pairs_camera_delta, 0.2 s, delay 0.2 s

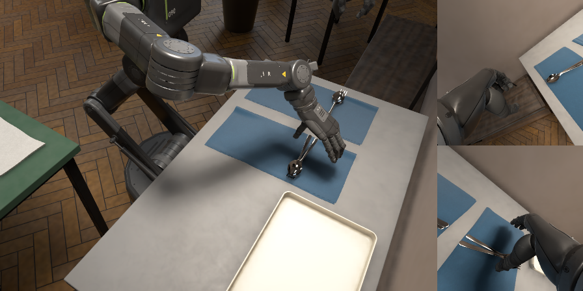R 266 -4 921, -1 65 76, 85 41 -34, 96, tips 15 -12 123, 21 106 124, 4 106 125, -13 107 121, -28 104 102. L 419 -425 1069, -2 66 75, -85 -41 34, 39, tips 15 -20 124, 21 -74 125, 4 -74 125, -12 -75 122, -27 -77 109. Base. Camera 767, 1 -66 -75

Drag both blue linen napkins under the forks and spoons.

R: position x=+3 y=+1 z=+0 grip=-6 thumb thumb_x=+0 thumb_y=+11 thumb_z=+1 index index_x=+0 index_y=-9 index_z=+1 middle middle_x=+0 middle_y=-6 middle_z=+0 ring ring_x=+0 ring_y=-5 ring_z=+0 little little_x=+0 little_y=-4 little_z=+2 | L: position x=+1 y=+12 z=-1 grip=+1 thumb thumb_x=-1 thumb_y=+0 thumb_z=+0 index index_x=+0 index_y=+1 index_z=+0 middle middle_x=+0 middle_y=+0 middle_z=+0 little little_x=+0 little_y=+0 little_z=+0 | base forward=+0 left=+0 turn_left=+0.0
